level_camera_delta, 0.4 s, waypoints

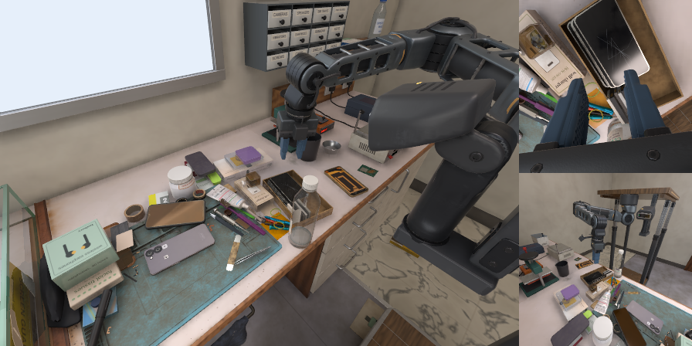R 92 370 555, -5 99 10, 99 3 14, 36. Camera 540, 0 62 78, 100 -1 0

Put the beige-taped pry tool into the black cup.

R393542380486520499503
